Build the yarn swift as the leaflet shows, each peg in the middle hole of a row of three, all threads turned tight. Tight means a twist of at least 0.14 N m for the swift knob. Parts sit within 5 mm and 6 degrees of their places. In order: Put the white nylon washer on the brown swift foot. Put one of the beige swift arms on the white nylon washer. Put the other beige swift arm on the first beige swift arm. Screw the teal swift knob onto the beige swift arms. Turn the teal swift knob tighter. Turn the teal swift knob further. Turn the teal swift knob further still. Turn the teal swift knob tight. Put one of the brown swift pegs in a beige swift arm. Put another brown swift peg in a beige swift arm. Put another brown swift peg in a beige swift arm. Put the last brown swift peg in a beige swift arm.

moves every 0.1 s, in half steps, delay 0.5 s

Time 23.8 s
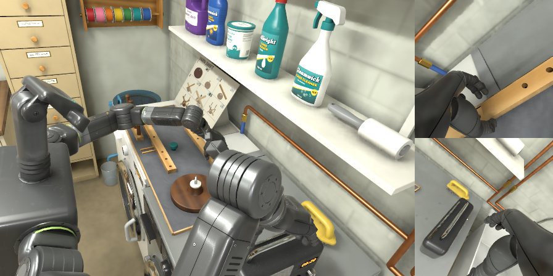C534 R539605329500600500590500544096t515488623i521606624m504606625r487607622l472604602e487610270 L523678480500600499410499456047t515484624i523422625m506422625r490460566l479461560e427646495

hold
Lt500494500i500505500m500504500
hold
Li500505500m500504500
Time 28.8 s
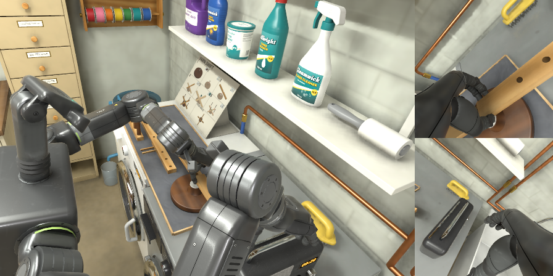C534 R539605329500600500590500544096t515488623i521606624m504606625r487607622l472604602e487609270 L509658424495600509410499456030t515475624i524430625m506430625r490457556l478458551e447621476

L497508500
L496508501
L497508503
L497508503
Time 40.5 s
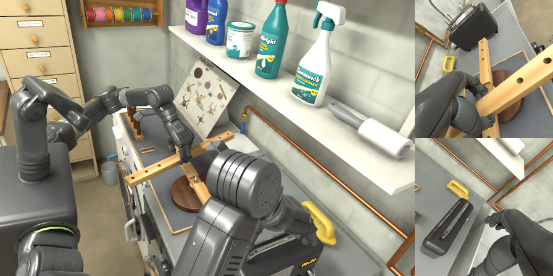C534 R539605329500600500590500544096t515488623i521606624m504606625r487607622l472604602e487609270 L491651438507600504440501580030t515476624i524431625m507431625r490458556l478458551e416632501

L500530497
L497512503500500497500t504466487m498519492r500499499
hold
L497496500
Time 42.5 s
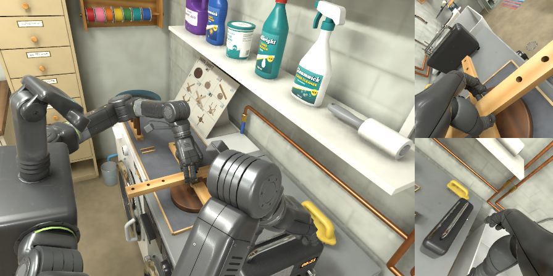C534 R539605329500600500590500544096t515488623i521606624m504606625r487607622l472604602e487609270 L496660428508600504459500591030t516476624i523431625m506431625r490457556l478458551e427636495

L497510500
L496510501
L496510501
L497510503
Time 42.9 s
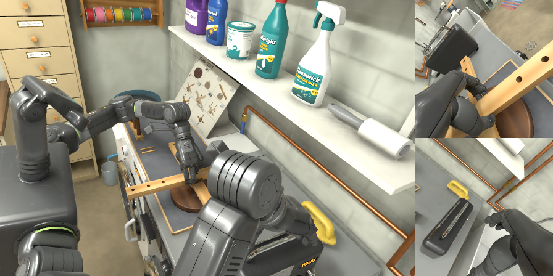C534 R539605329500600500590500544096t515488623i521606624m504606625r487607622l472604602e487609270 L496661428509600503460500592030t516476624i523431625m506431626r490457556l478458551e427637495

L498508501
L497508500
L497510500
L497512500t501466487i499518494
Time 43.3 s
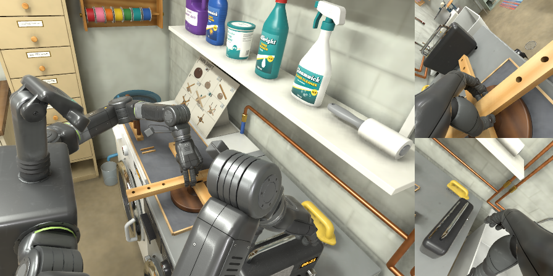C534 R539605329500600500590500544096t515488623i521606624m504606625r487607622l472604602e487609270 L496664428509600504460500592030t516476624i523431625m505431626r490457556l478458551e427638496

L498496501
hold
hold
hold
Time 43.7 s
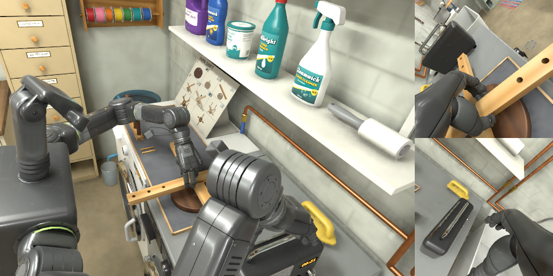C534 R539604329500600500590500544096t515488623i521606624m504606625r487607622l472604602e487609270 L496666428509600503460501592030t516476624i523431625m505432626r490457556l478458551e427639496

hold
hold
hold
L497498500500498500500
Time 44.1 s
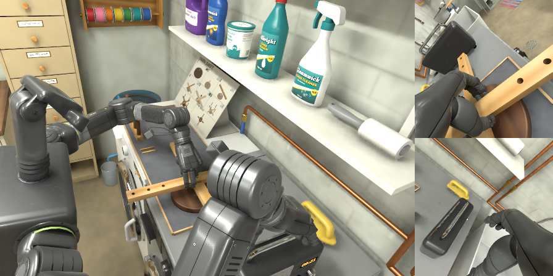C534 R539605329500600500590500544096t515488623i521606624m504606625r487607622l472604602e487609270 L496665428509600504460500592030t515476624i524432625m505432626r490457556l478458551e427639496

L497498500500496500500
L499498498500494500500
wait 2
L497498503500504500500
L497498503500506500500
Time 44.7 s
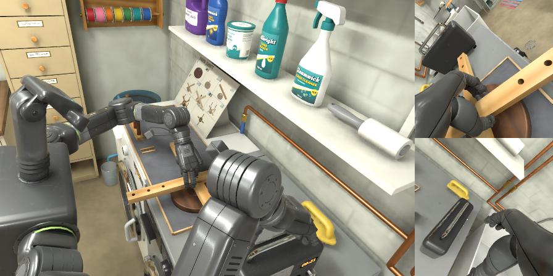C534 R539605329500600500590500544096t515488623i521606624m504606625r487607622l472604602e487609270 L496665428509600504459500591030t515476624i524432625m505431626r490457556l478458551e427639496

L497498503500506500500
L497498503500506500500
L497500503500506500500
L497498503500506500500
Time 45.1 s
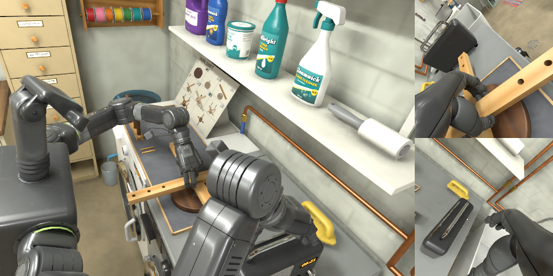C534 R539605329500600500590500544096t515488623i521606624m504606625r487607622l472604602e487609270 L496665428508600504457500590030t515476624i524432625m505432626r490457556l478458551e427639496

L497498503502506499500
L497500503502502499500
L498498501500498500500
L497498500500494500500
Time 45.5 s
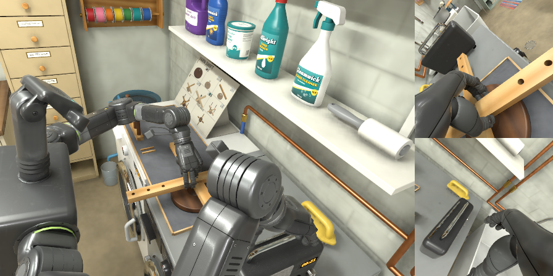C534 R539605329500600500590500544096t515488623i521606624m504606625r487607622l472604602e487609270 L496665428508600503461500592030t515476624i524432625m505431626r490457556l478458551e427639496

L499498498500494500500
hold
hold
hold
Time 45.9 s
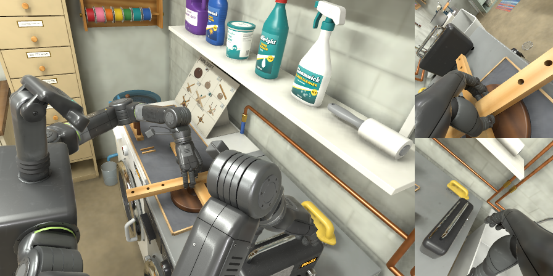C534 R539605329500600500590500544096t515488623i521606624m504606625r487607622l472604602e487609270 L496665428509600504463500593030t514476624i524432625m505431626r490457556l478458551e427640496

L498502501
L498506501
L498510501
L498514501
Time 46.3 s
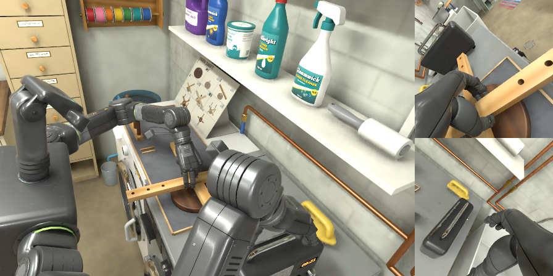C534 R539605329500600500590500544096t515488623i521606624m504606625r487607622l472604602e487609270 L496665428508600504461500592030t514476624i524432625m505431626r490457556l478458551e427639496

L498518501
L498518501
L498496501500500500500
Lt504465487m501516494
hold
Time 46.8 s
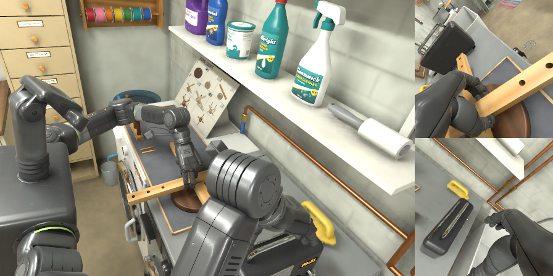C534 R539604329500600500590500544096t515488623i521606624m504606625r487607622l472604602e487609270 L496666428509600504461500592030t514477624i524432625m505432625r490457556l478458551e427640496

hold
hold
hold
hold
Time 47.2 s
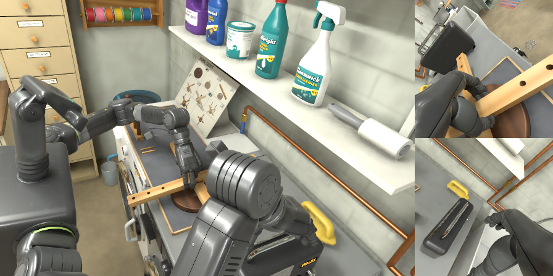C534 R539605329500600500590500544096t515488623i521606624m504606625r487607622l472604602e487609270 L496666428509600504460500592030t515477624i524432625m506432625r490457556l478458551e427640496

L497500500500498500500
L499500498500492500500
L499498498500488500500
L499498498500488500500
